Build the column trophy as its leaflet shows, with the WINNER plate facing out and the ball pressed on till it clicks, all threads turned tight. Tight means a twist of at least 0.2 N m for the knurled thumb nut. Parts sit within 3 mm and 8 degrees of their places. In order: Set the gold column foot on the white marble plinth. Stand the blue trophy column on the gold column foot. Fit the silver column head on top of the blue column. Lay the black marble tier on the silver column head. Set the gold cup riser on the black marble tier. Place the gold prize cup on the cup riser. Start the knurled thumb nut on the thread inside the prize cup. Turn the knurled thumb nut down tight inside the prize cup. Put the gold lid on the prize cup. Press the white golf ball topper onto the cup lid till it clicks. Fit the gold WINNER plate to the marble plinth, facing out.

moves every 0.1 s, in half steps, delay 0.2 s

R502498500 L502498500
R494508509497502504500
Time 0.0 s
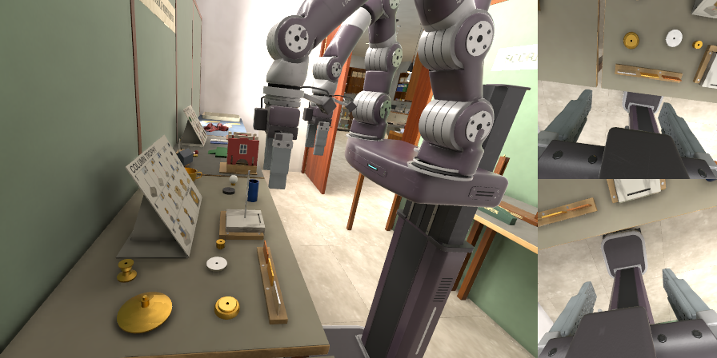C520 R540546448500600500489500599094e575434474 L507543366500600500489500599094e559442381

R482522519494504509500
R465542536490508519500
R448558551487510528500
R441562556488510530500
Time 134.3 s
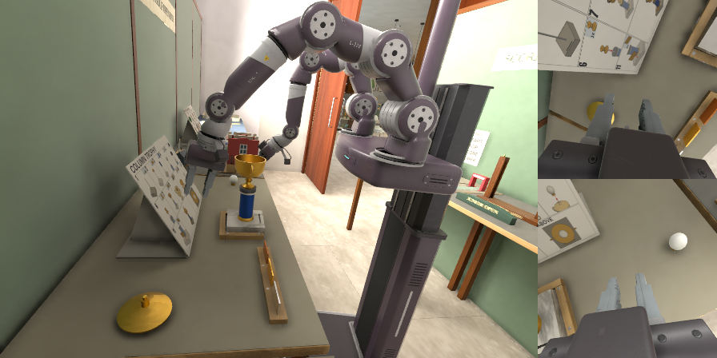C520 R489587522435576508513500599024e538475516 L459574404476597498589523539037e523471409

L492518458507462507500
L492520458507462507500
L491520460507462507500
L493520460507462505500
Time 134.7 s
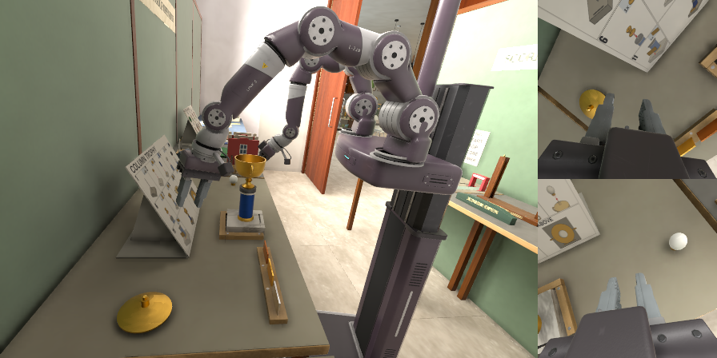C520 R489587522435576508513500599024e538475516 L457578395473596497574523563037e522475405

L494518458507464505500
L492518458509464508500
L492518458509462508500
L493520460509462508500
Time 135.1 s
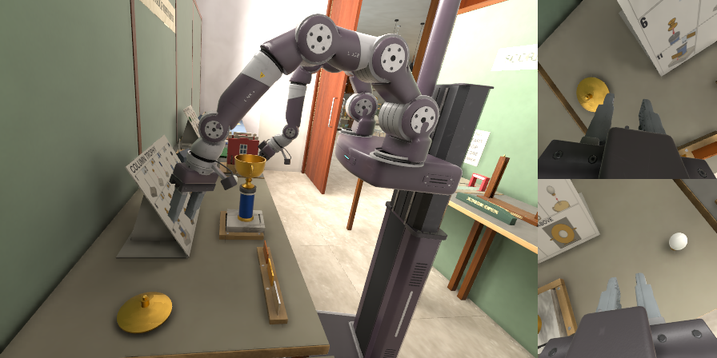C520 R489587522435576508513500599024e538475516 L455583386469595494550521584037e520479400

L492518458509462508500
L492518458509462508500
L492518458509462508500
L492518458509464508500
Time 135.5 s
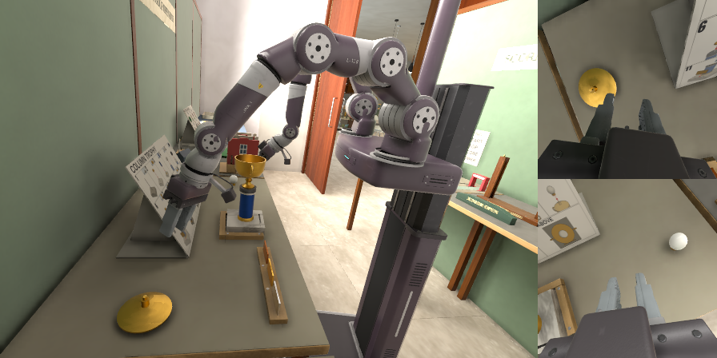C520 R489587522435576508513500599024e538474516 L453588377467594492524517596037e519484396

L492518458508464510500
L492518458508462510500
L494520458509462508500
L492520458509464508500
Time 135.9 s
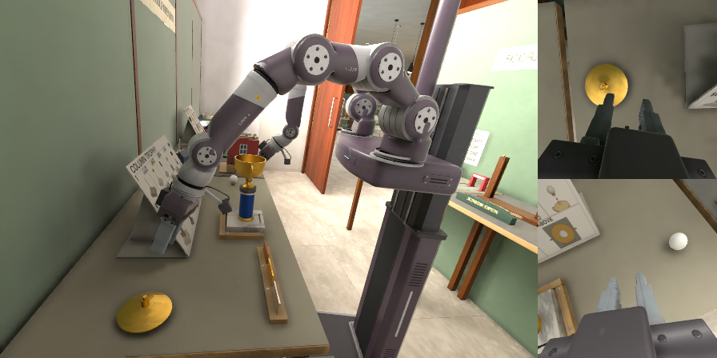C520 R489587522435576508513500599024e538474516 L451592368464593488497511599037e518490391

L491520460508466510500
L493522462508468510500
L492530468509472508500
L493538474505480507500
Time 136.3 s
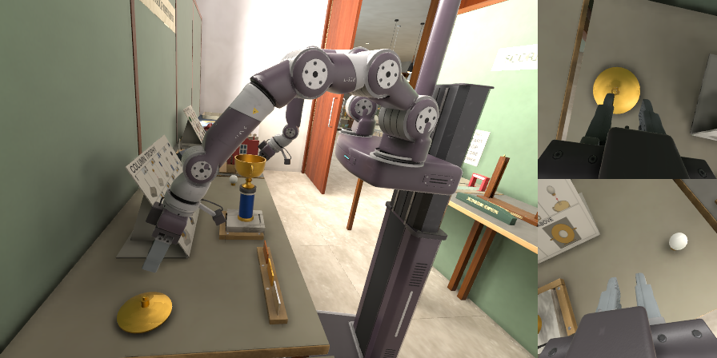C520 R489587522435576508513500599024e538474516 L449597360462592486474505596037e517497387

L493538484501488504500
L495530493
L498514500
hold
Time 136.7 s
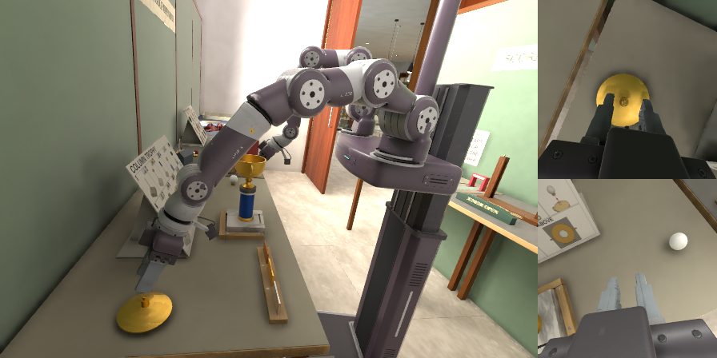C520 R489587522435576508513500599024e538474516 L447604355461591484462500592037e516506385

hold
hold
hold
hold
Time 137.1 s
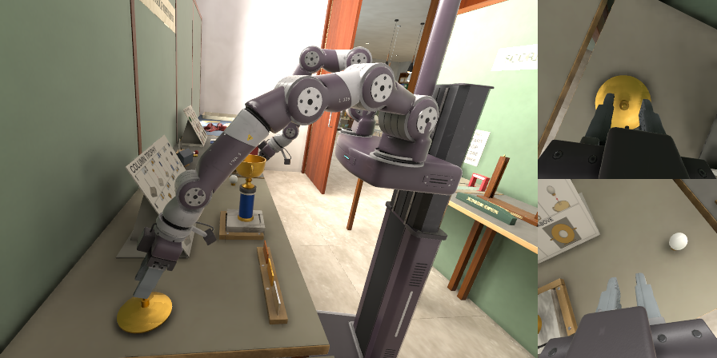C520 R489587522435576508513500599024e538474516 L447606355461591483462500592037e516506385

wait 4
L498510498
L497524495
L497534495
L494532497
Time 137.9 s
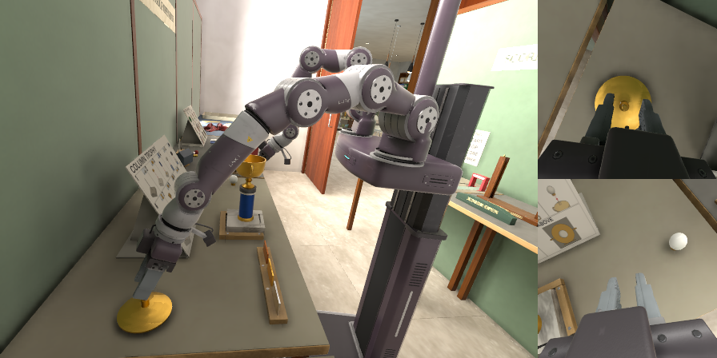C520 R489587522435576508513500599024e538475516 L446608355461591484462500592037e516510385

L496526497
L498518500
L500508500
hold
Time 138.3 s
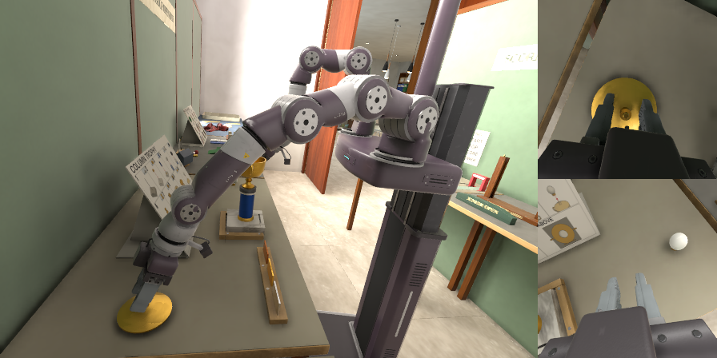C520 R489587522435576508513500599024e538474516 L445615354461591484462500592037e516517385

hold
L504498501502500500463
hold
hold
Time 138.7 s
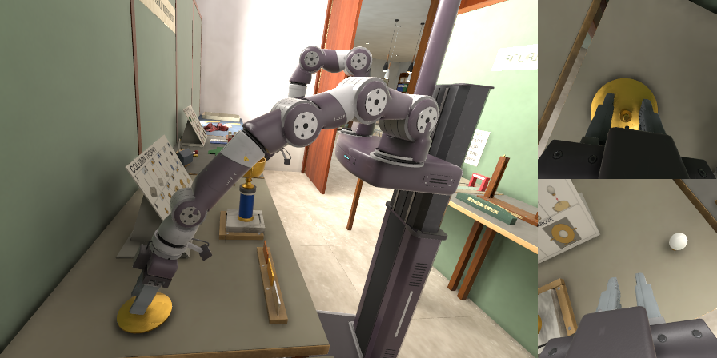C520 R489587522435576508513500599024e538474516 L445615354461591484462500592015e516517385

L502498502
hold
hold
hold
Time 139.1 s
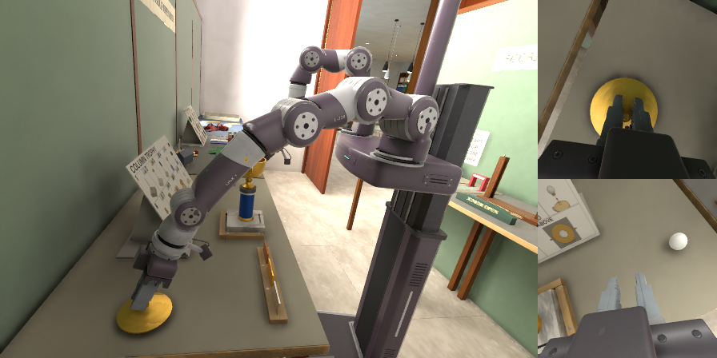C520 R489587522435576508513500599024e538475516 L445615354461591484462500592015e516517385

hold
L502498502
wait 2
L503476505
L504450509
L508428522500502500500
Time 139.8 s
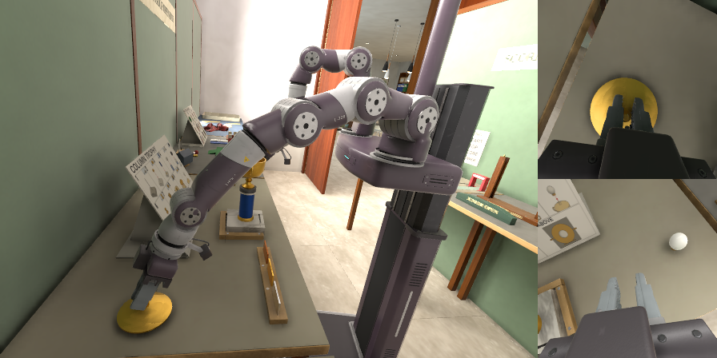C520 R489587522435576508513500599024e538475516 L445614354461591484462500592015e516516385

L517422540500506500500
L527420562500510500500
L534422580500512500500
L537426588500514498500
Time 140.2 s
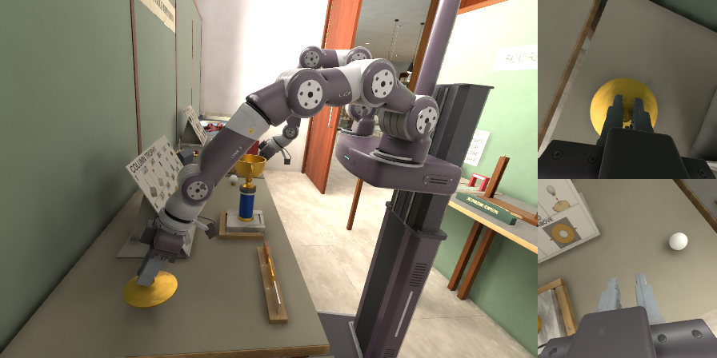C520 R489587522435576508513500599024e538475516 L449597364459590486466500594015e517498388

L536426590500516498500
L538428590500516498500e532422549
L538428590500518498500e538426548
L538426592500518498500e540432548
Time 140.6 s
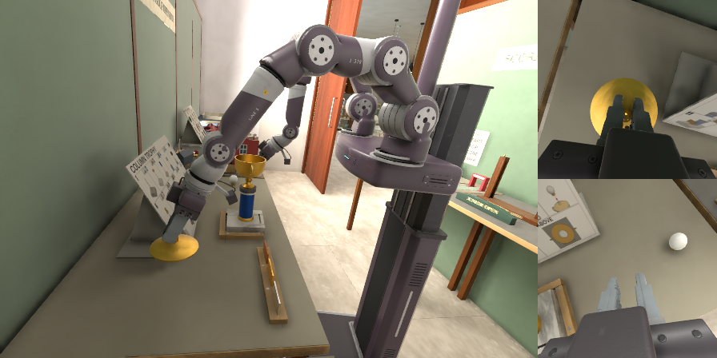C520 R489587522435576508513500599024e538475516 L455584380458590489475500597015e522479398

L536426592502518498500
L538428590502518498500
L538426592500520500500
L538426592500522500500
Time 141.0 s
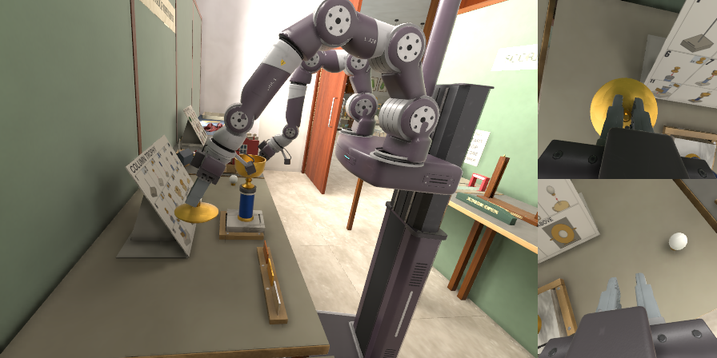C520 R489587522435576508513500599024e537475516 L462570398458590495488500599015e532465408

L538428592500522498500
L538428592502522498500
L537430594502524498500
L541436599502526500500
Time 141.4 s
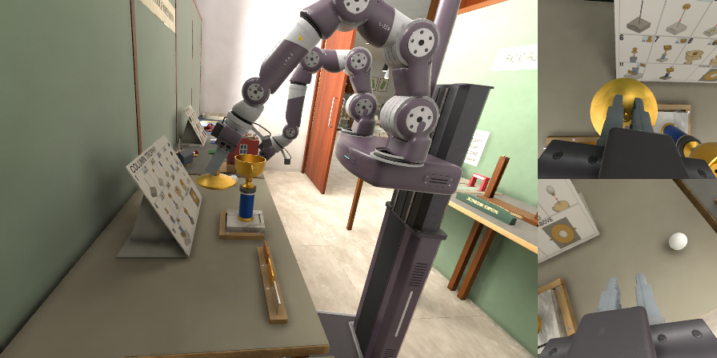C520 R489587522435576508513500599024e537475516 L471553420457590502505500600015e543453416

L544448602500528500500
L547464608500530498500
L547480608502530498500
L544498604502528498500
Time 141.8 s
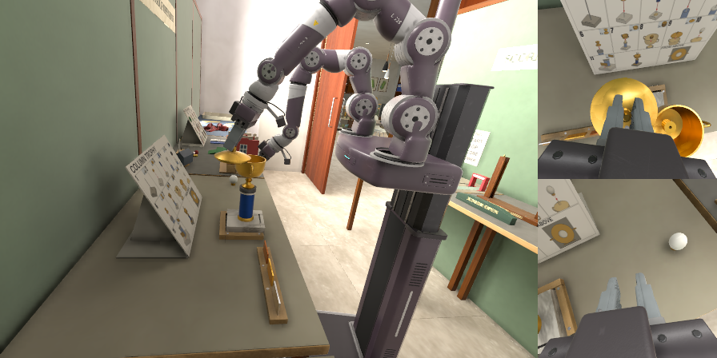C520 R489587522435576508513500599024e537475516 L478545438458591508522501598015e553447422

L540510591502526500500
L528512566502520500500
L521508542502512500500
L512504521
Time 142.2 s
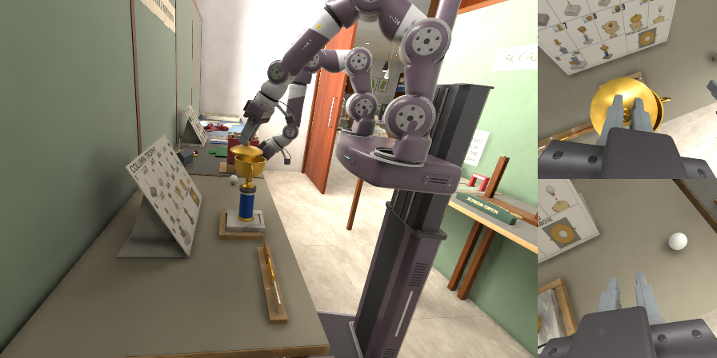C520 R489587522435576508513500599024e537475516 L485546456461591516538500592015e555447428

L507500505500502500500
L502498500500502500500
hold
hold
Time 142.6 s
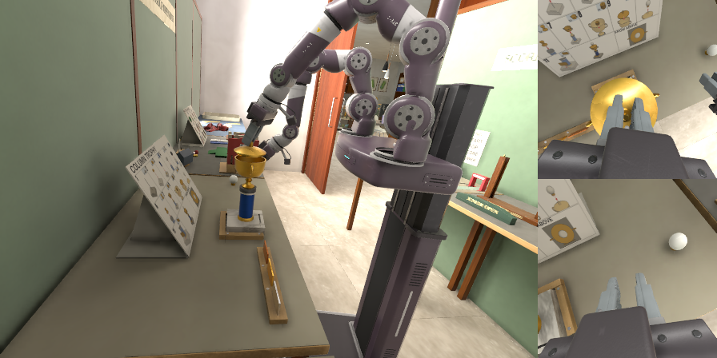C520 R489587522435576508513500599024e537475516 L486547459461591517541500591015e555447429

hold
hold
hold
L503498496
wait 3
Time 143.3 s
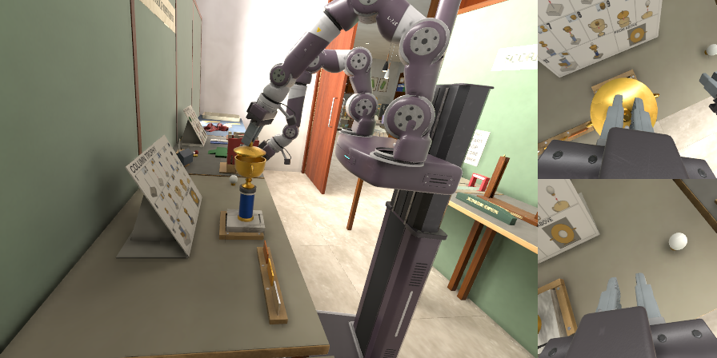C520 R489587522435576508513500599024e537475516 L486547459461591517541500591015e555447429

L507506497
L511514496
L509518498
L506516499
L502514498
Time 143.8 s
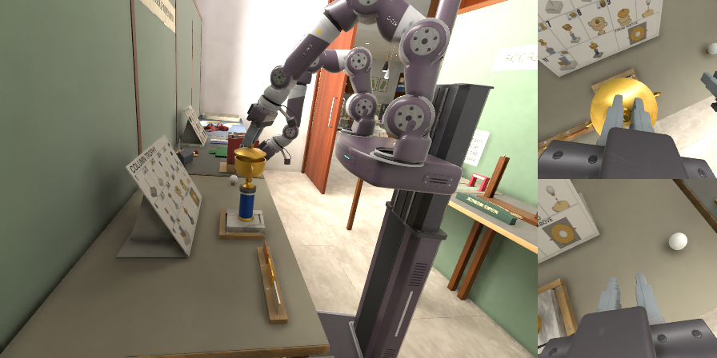C520 R489587522435576508513500599024e537475516 L487549458461591517541500591015e554448429

L502512498
L502508498
hold
hold
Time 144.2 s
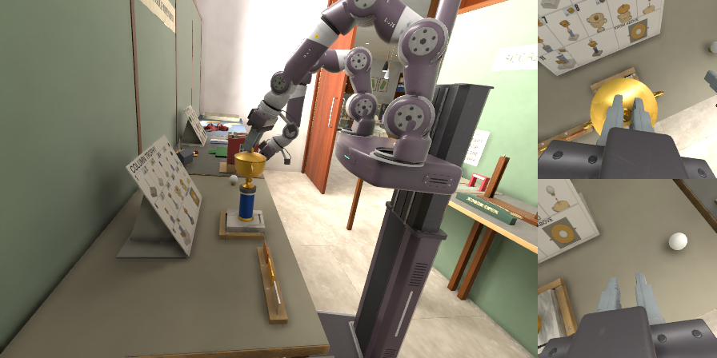C520 R489587522435576508513500599024e537475516 L487553458461591517541500591015e553449430

L502500498500500500523
hold
hold
L502498500
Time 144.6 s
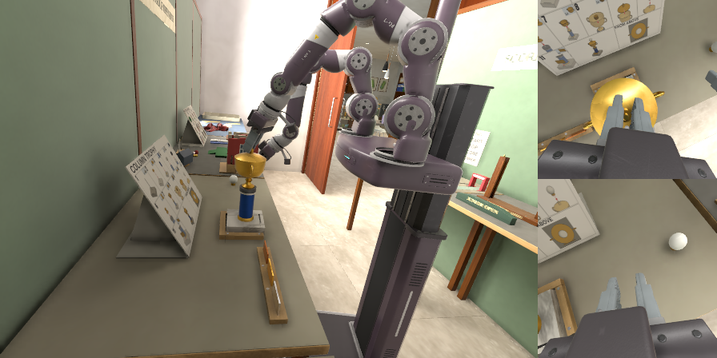C520 R489587522435576508513500599024e537475516 L487553458461591517541500591038e553449430

hold
hold
hold
R495502515500504500540 L507478497
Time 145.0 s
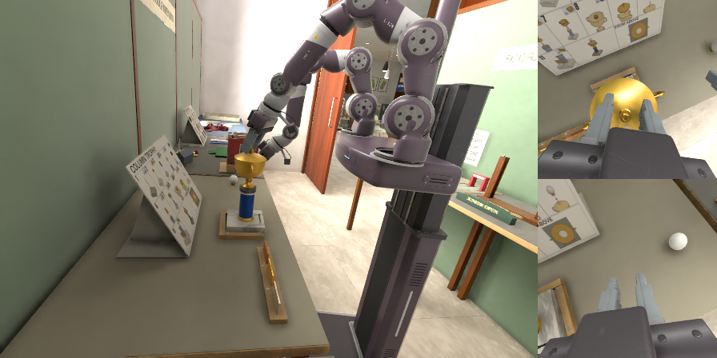C520 R489587522435576508513500599024e537475516 L487553458461591517541500591038e553449430

R485508536500510500500 L511458494
R475516558500514500500 L516448491
R467522577500518500500 L515450486500498500500
R461524588502520500500 L515466474502494500500
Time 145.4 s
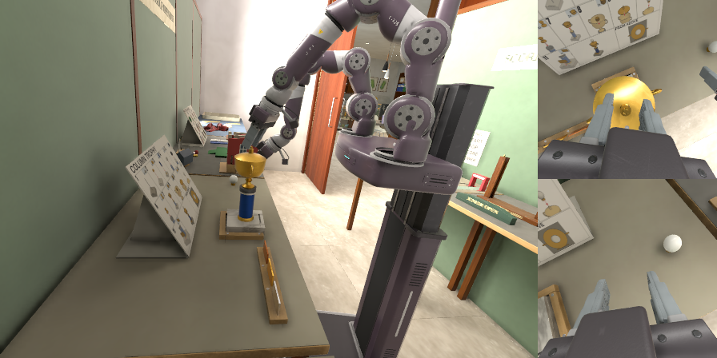C520 R485590531436576513520501598064e536477520 L490545457461590517541500591038e557446428

R461524588502520500500 L516488460502490502500
R464524583502518500500 L518508434502486502500
R468524573502516500500 L522524413501480504500
R471530556502512500500 L523540400501474506500e500500478
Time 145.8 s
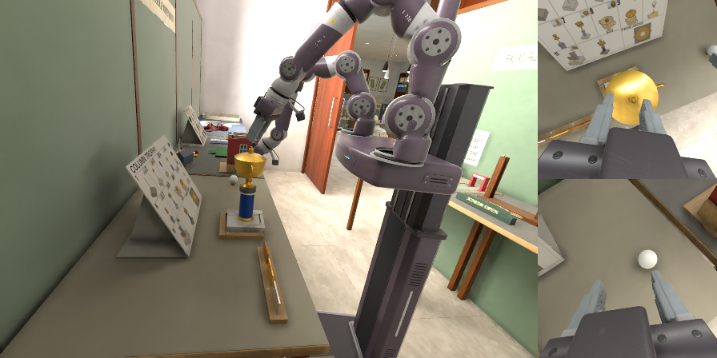C520 R476596548438576521533500595064e532484529 L493544447458590515534499594038e563443423

R477536536 L520552402499474506500
R484534519500504500500 L516564405499474506500
R490524508 L511572408501474506500
R496512501 L511576406501474506500
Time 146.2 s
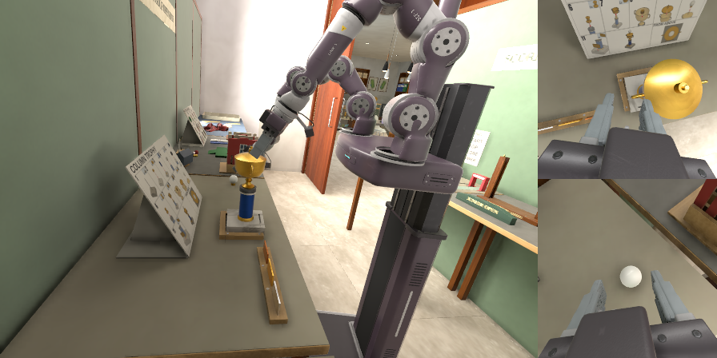C520 R472602555439576524537500593064e529493533 L496553431453588509518500598038e561445419

L513574411499474506500
L511566421499476506500
L508556434499478506500
L507540452499484504500
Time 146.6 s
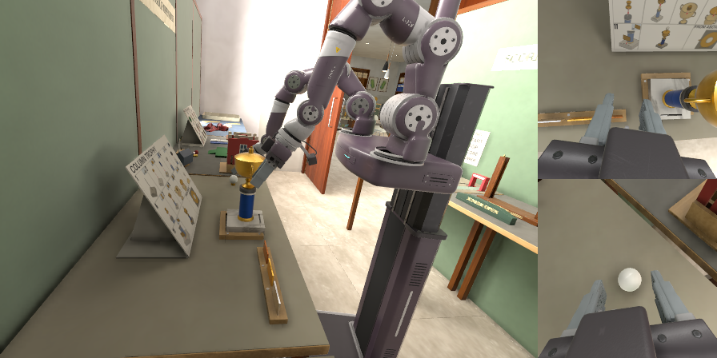C520 R471604555439576524537500593064e528495533 L498570412448586500499499600038e551454414

L506526469497490504500
L505512485498494502500
hold
L502500498
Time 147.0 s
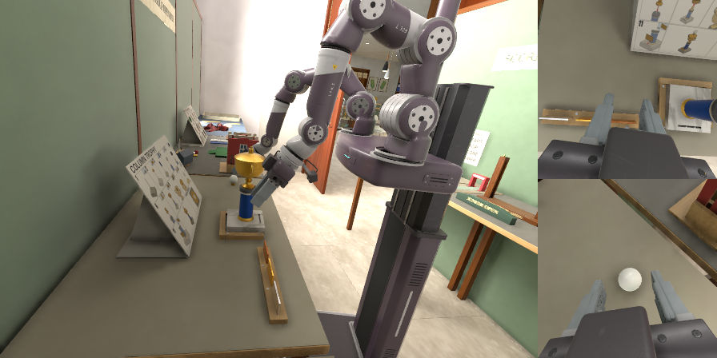C520 R471604555439576524537500593064e529495533 L499575407447585496492500600038e546459411

hold
hold
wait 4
R496514501
R489530504
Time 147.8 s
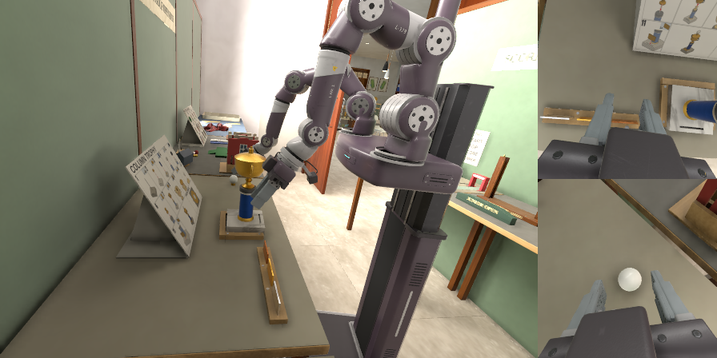C520 R471604555439576524537500593064e528495533 L499575407447585496492500600038e546459411

R485538505
R485538505
R487538506
R489534504
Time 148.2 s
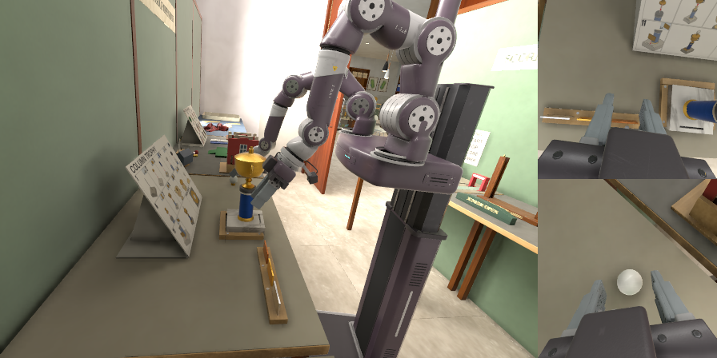C520 R469611556439576524537500593064e526502534 L499575407447585496492500600038e546459411

R491530504
R493524503
R498512502
hold
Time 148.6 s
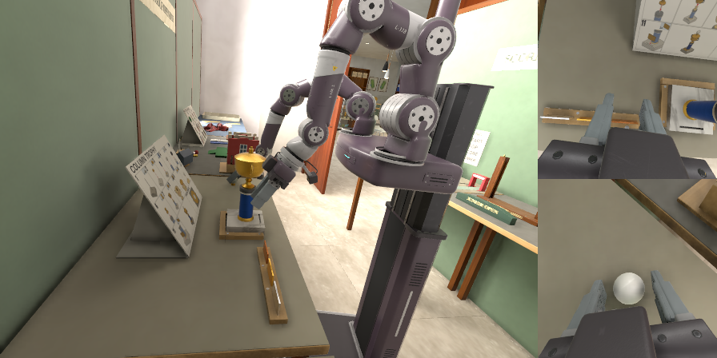C520 R466619558439576524537500593064e525510535 L499575407447585496492500600038e546459411

hold
R502498498500500502460
R502498498500500502460
R502498498500500500460
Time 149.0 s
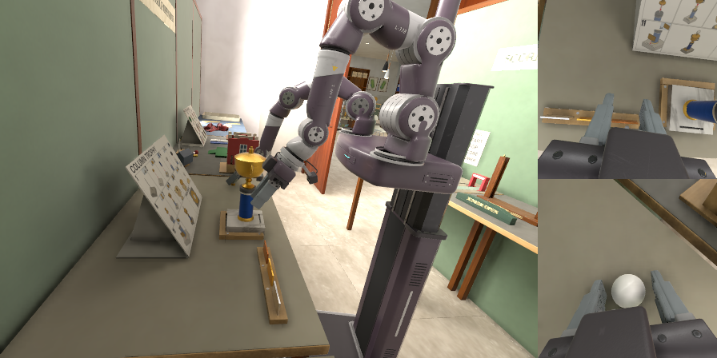C520 R466619558439575524537500593059e525511535 L499575407447585496492500600038e546459411

R500498500500500500490
R500498500500500500490
R502498498500500500490
hold
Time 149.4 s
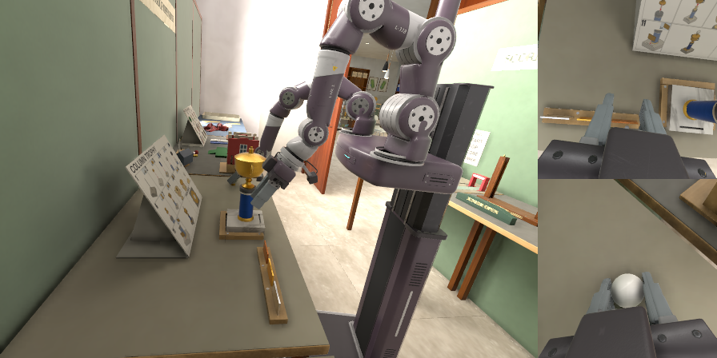C520 R466619558439575524537500593041e525511535 L499575407447585496492500600038e546459411

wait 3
R502498500
hold
hold
R502476498
R503454494
R506432479500496500500
R509424461500492500500
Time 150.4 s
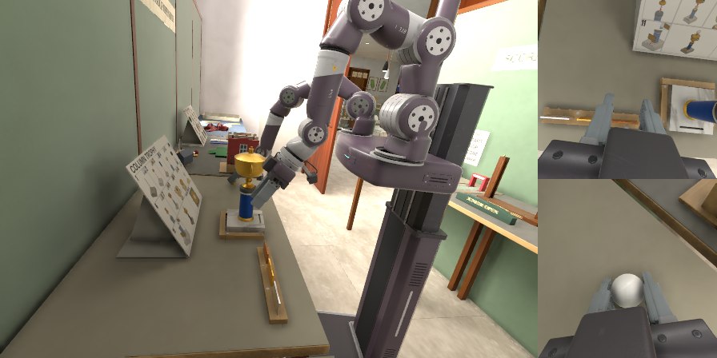C520 R466614557439575524537500593041e526506534 L499575407447585496492500600038e546459411

R513422439500488500500
R519428422500484500500
R520428412500482500500
R521428410500482500500
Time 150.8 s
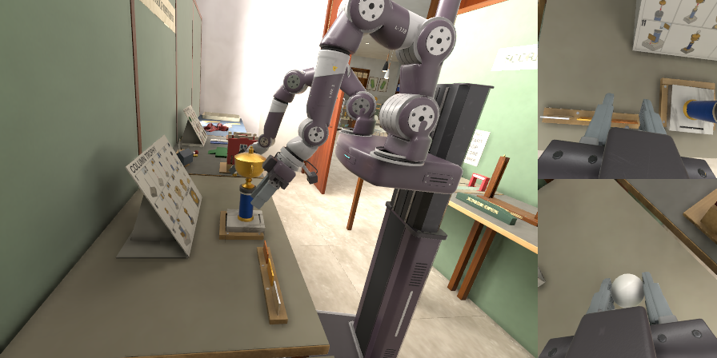C520 R469598544437575519528500596041e528491528 L499575407447585496492500600038e546459411

R521430408500480500500
R523428407498478500500
R523428409498478500500
R523428409498478500500
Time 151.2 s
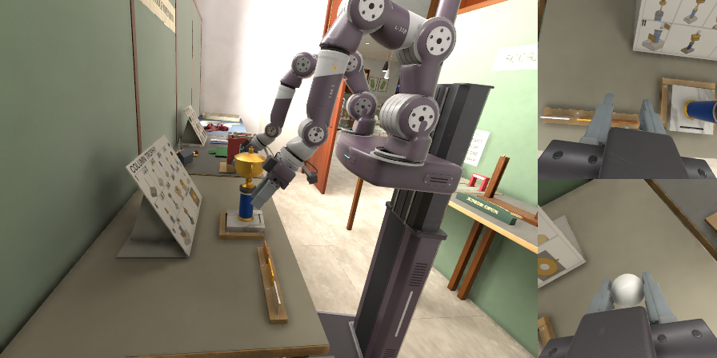C520 R473585528435575511517500599041e533476518 L499575407447585496492500600038e546459411

R523428407500478500500
R521428408500476500500
R521428408498476500500
R523428409498476500500
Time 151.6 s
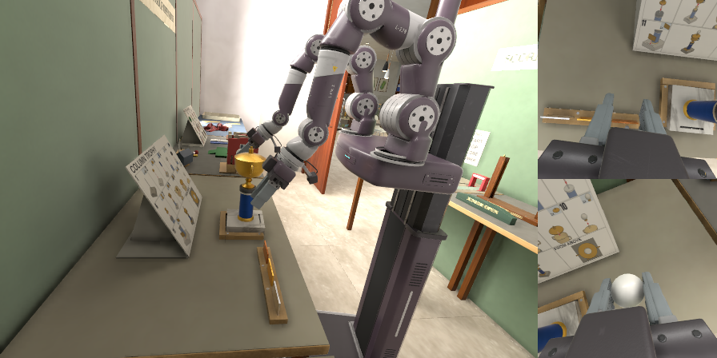C520 R477571509434575502501499600041e542463509 L499575407447585496492500600038e546459411

R525428409500474500500
R525428409500474500500
R525428407498474500500
R523428407498474500500
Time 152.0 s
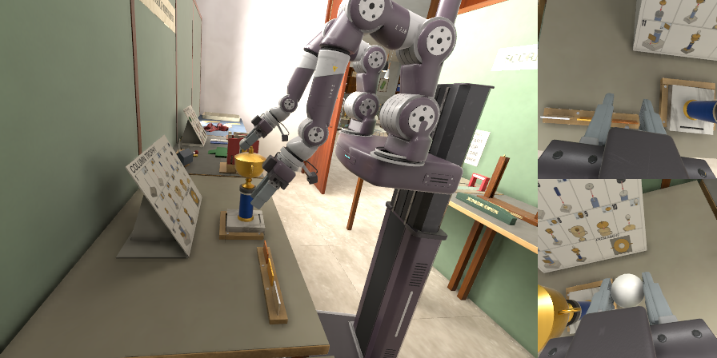C520 R483554489435575489483499598041e554452503 L499575407447585496492500600038e546459411

R524434403498472500500
R525442399498472498500e532468482 Le502500500
R522460402500474500500
R519476410500476500500
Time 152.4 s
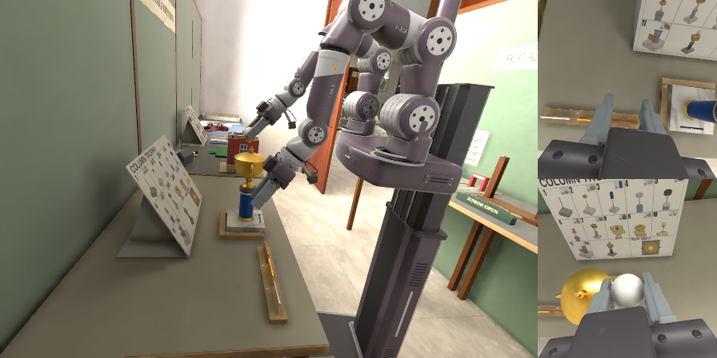C520 R487543472438575478467500594041e563445499 L499575407447585496492500600038e546459411

R515492430498482500500
R511496453498488500500
R509498475
hold
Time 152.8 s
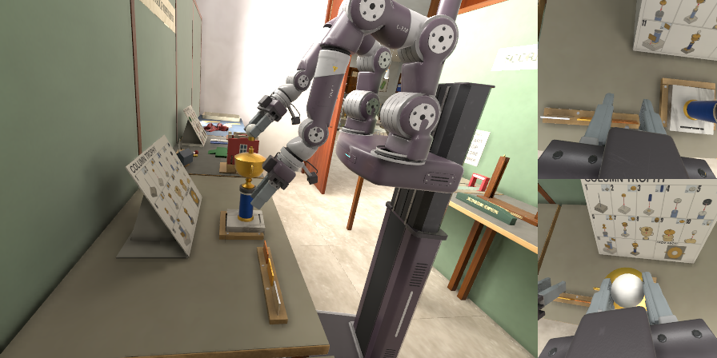C520 R489541458441576471455500589041e564444495 L499575407447585496492500600038e546459411

hold
R502498500
hold
hold
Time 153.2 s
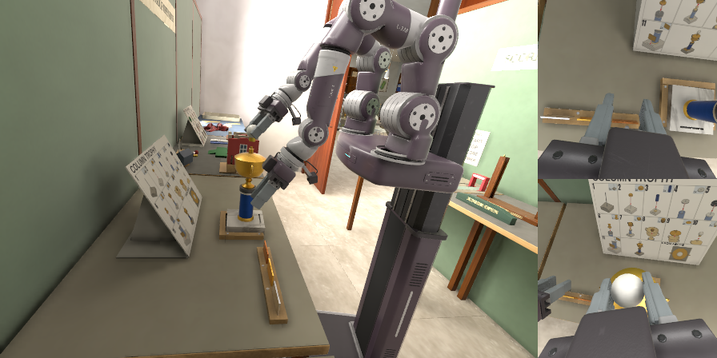C520 R489541456442575470454500589041e564444495 L499575407447585496492500600038e546459411

hold
hold
hold
R504498503
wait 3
R502506498
R502516498
R502518498
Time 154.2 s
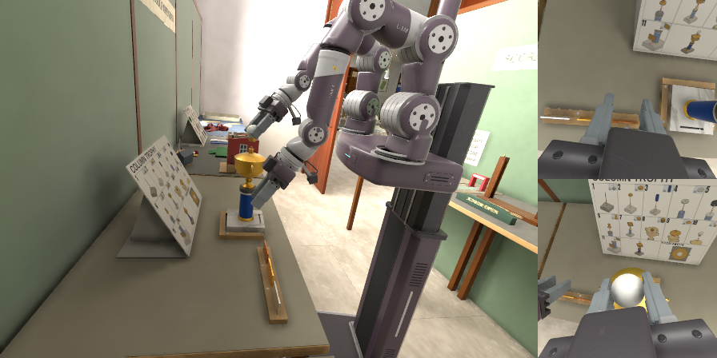C520 R489541457442575470454500589041e563444495 L499575407447585496492500600038e546459411

R502514498
R502512498
R502510500
hold
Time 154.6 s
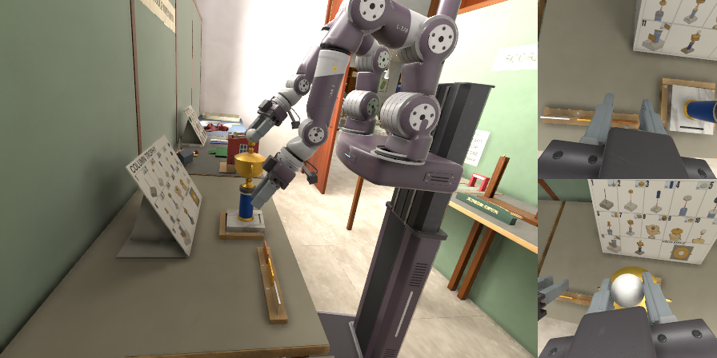C520 R489544456442576470454500589041e561446494 L499575407447585496492500600038e546459411

hold
R504500501
hold
hold
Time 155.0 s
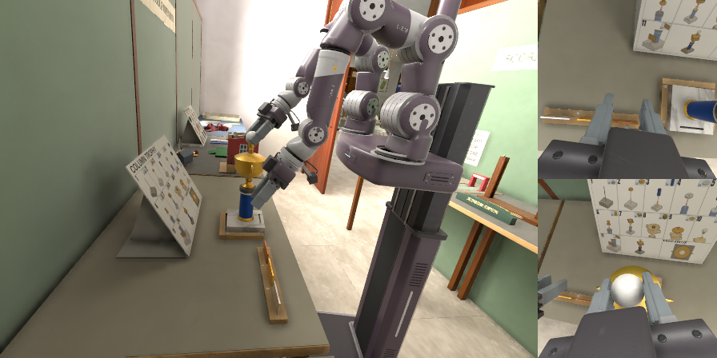C520 R489546456442575470454500589041e561446493 L499575407447585496492500600038e546459411

hold
R502502502
R502508502
R502512500
R502514500
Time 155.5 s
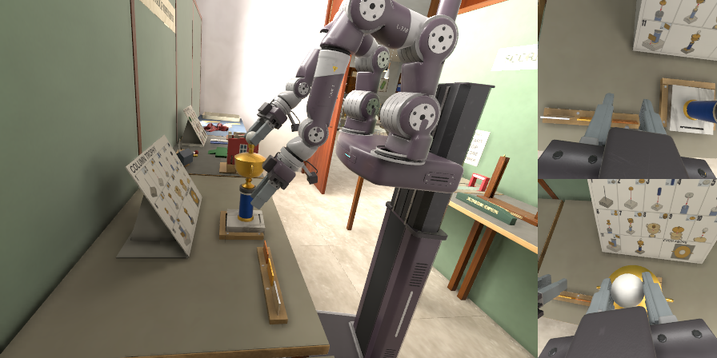C520 R489547456441575470454500589041e560447493 L499575407447585496492500600038e546459411

R502518500
R502522500
hold
R502522500
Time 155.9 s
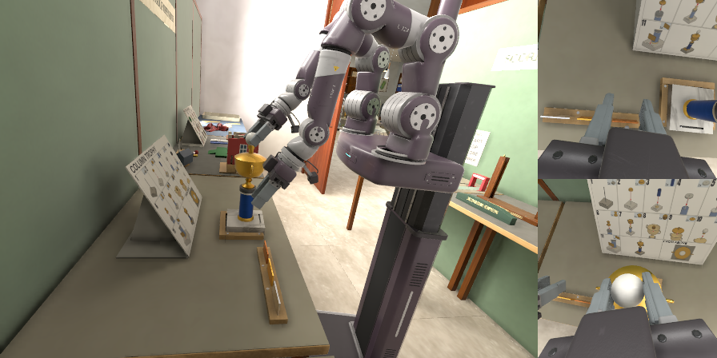C520 R489547456440574470454500589041e559447493 L499575407447585496492500600038e546459411

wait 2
R502514500
R504504501
R504498501
R502492500
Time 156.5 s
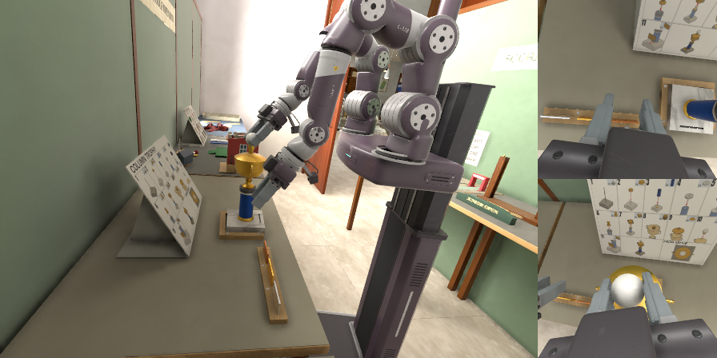C520 R489547456441575470455500589041e560447493 L499575407447585496492500600038e546459411

R502490500
hold
hold
hold
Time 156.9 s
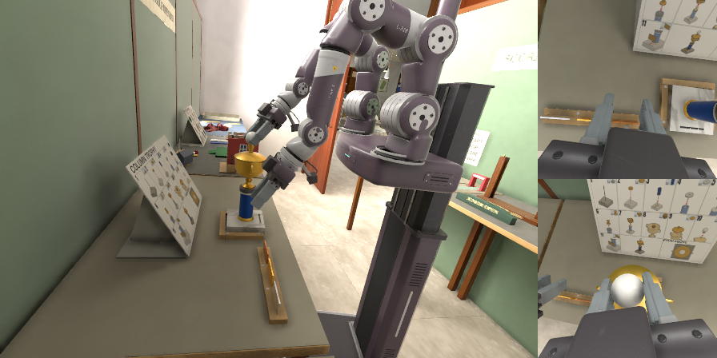C520 R489546456442575470454500589041e560446493 L499575407447585496492500600038e546459411

hold
R504502501
R504506501
hold
hold
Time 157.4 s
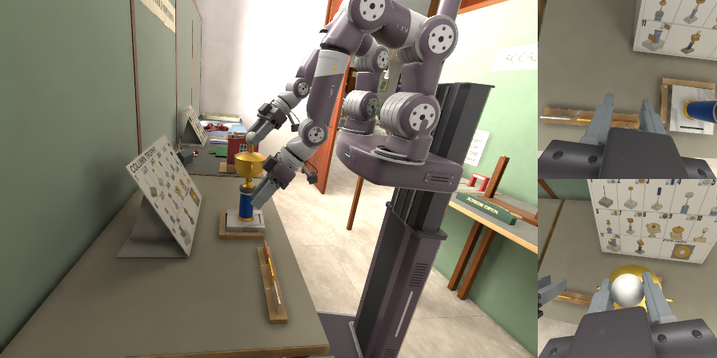C520 R489547456442575470454500589041e560447493 L499575407447585496492500600038e546459411

hold
R502498500500500500523
hold
hold
hold
